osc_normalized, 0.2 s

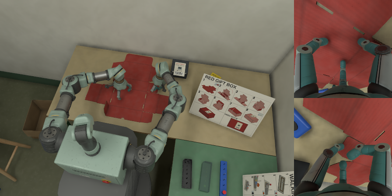R 634 -183 781, 0 7 -100, 0 100 7, 12, tips 0 -5 150, 16 9 108, -17 10 109. L 551 56 777, 0 -1 -100, 50 87 -1, 84, tips 0 50 147, 44 -25 147, -43 -25 146. Base. Camera -200 -277 2163, 47 10 -88, 21 -98 0

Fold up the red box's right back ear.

[0.000, 0.009, 0.047, -0.062, -0.001, 0.000, 0.86, 0.000, 0.000, 0.000, 0.000, 0.000, 0.000, 0.000, 0.000, 0.000, 0.000, 0.000, 0.000, 0.000, 0.000, 0.000, -0.29, 0.000, 0.006, -0.002, 0.000, 0.000, 0.000, -0.007, -0.006, 0.000, 0.000, 0.000, 0.000]
